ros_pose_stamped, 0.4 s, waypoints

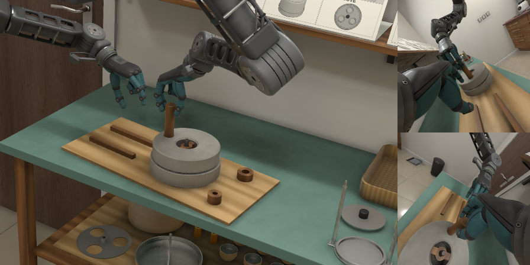R 328 -76 173, 1 -1 -100, 7 100 -1, 30, tips 15 24 124, 24 69 125, 6 69 125, -10 40 66. L 338 62 142, 0 -42 -91, -2 91 -42, 41, tips 15 -9 124, 15 -85 125, 6 -44 74, -10 -40 66. Base. Camera -950 -1010 927, 74 49 -46, 58 -81 8
right_pose: {position: {x: 0.3280, y: -0.0761, z: 0.1728}, orientation: {x: 0.033, y: 0.999, z: -0.004, w: 0.006}}
right_gripper: {position: 0.0296}
right_thumb: {thumb_x: 0.0153, thumb_y: 0.0243, thumb_z: 0.1242}
right_index: {index_x: 0.0237, index_y: 0.0689, index_z: 0.1253}
right_middle: {middle_x: 0.0065, middle_y: 0.0689, middle_z: 0.1255}
right_ring: {ring_x: -0.0098, ring_y: 0.0405, ring_z: 0.0658}
left_pose: {position: {x: 0.3377, y: 0.0615, z: 0.1419}, orientation: {x: 0.008, y: -0.976, z: 0.216, w: 0.003}}
left_gripper: {position: 0.0406}
left_thumb: {thumb_x: 0.0153, thumb_y: -0.0088, thumb_z: 0.1240}
left_index: {index_x: 0.0150, index_y: -0.0848, index_z: 0.1254}
left_middle: {middle_x: 0.0061, middle_y: -0.0438, middle_z: 0.0741}
left_ring: {ring_x: -0.0100, ring_y: -0.0400, ring_z: 0.0662}
base: {forward: 0.0000, left: 0.0000, turn_left: 0.000}

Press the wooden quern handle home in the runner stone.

right_pose: {position: {x: 0.3281, y: -0.0762, z: 0.1727}, orientation: {x: 0.033, y: 0.999, z: -0.004, w: 0.006}}
right_gripper: {position: 0.0083}
right_thumb: {thumb_x: 0.0154, thumb_y: 0.0294, thumb_z: 0.1243}
right_index: {index_x: 0.0229, index_y: 0.0635, index_z: 0.1247}
right_middle: {middle_x: 0.0065, middle_y: 0.0621, middle_z: 0.1241}
right_ring: {ring_x: -0.0098, ring_y: 0.0405, ring_z: 0.0653}
left_pose: {position: {x: 0.3377, y: 0.0615, z: 0.1418}, orientation: {x: 0.008, y: -0.976, z: 0.216, w: 0.003}}
left_gripper: {position: 0.0405}
left_thumb: {thumb_x: 0.0153, thumb_y: -0.0081, thumb_z: 0.1240}
left_index: {index_x: 0.0150, index_y: -0.0852, index_z: 0.1250}
left_middle: {middle_x: 0.0061, middle_y: -0.0438, middle_z: 0.0742}
left_ring: {ring_x: -0.0101, ring_y: -0.0403, ring_z: 0.0655}
